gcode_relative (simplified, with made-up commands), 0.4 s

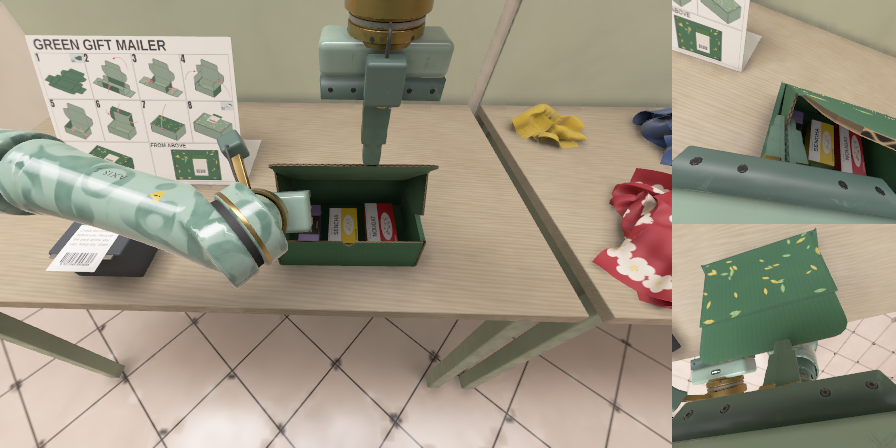R 486 -32 1031, 1 0 -100, -1 -100 0, 0. L 522 100 907, 80 3 -60, 7 -100 5, 2. Base. Camera 208 2 1227, 64 2 -76, 3 -100 0

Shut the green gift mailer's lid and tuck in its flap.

T2 G91 G1 X-0.8 Y0.0 Z0.4 A0.0 B0.0 C0.0 S28.1
